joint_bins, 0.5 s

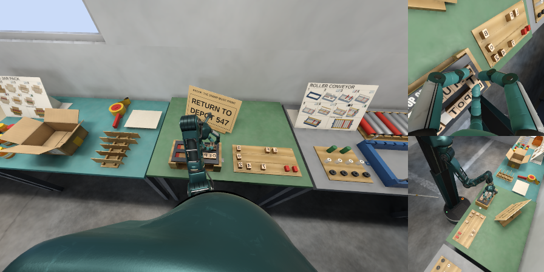R joints -26 23 115 -17 -106 145, 490 80 961, 11 -54 -84, -76 -59 28, 25, tips 0 -24 152, 12 7 148, -21 12 152. Torso joints 668. Base. Camera 101 20 1554, 57 16 -81, 27 -96 0

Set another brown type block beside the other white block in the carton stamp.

74 150 87 101 132 172 17 128 128 128 128 128 128 128 128 128 128 128 128 128
